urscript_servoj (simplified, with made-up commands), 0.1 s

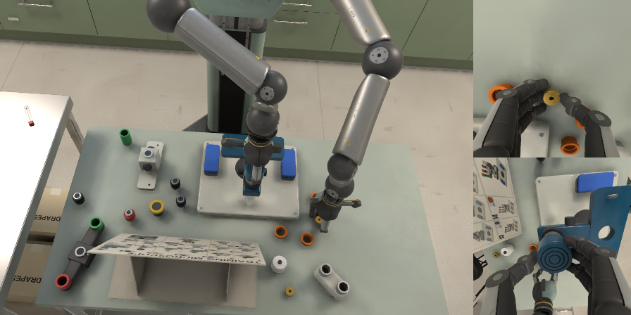R joints 102 -10 -117 62 -69 24 -16, 573 83 230, -1 1 -100, -100 -1 1, 46, tips 0 -29 144, 23 26 146, 0 34 147, -23 25 145. L joints 81 28 -124 57 -53 12 -54, 615 308 18, 0 -1 -100, 100 0 0, 23, tips 0 20 144, 23 -15 146, 0 -20 147, -23 -16 146. Torso joints 783. Base. Camera 1149 10 1182, -54 2 -84, -4 100 5
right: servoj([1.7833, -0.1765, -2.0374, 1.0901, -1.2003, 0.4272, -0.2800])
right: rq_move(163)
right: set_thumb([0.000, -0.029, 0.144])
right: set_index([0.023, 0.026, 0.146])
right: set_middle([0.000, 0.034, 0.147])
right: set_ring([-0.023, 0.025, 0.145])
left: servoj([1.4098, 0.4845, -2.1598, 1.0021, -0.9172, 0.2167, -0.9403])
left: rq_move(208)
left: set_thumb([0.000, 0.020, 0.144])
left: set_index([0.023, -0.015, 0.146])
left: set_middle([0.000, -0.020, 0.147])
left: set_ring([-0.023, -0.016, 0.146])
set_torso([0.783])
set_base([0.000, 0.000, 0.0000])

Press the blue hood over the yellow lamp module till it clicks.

right: servoj([1.7839, -0.1757, -2.0372, 1.0910, -1.2002, 0.4271, -0.2802])
right: rq_move(193)
right: set_thumb([0.000, 0.007, 0.128])
right: set_index([0.023, 0.007, 0.141])
right: set_middle([0.000, 0.004, 0.138])
right: set_ring([-0.023, 0.008, 0.140])
left: rq_move(238)
left: set_thumb([0.000, 0.017, 0.143])
left: set_middle([0.000, -0.014, 0.145])
set_base([0.000, 0.000, -0.0001])
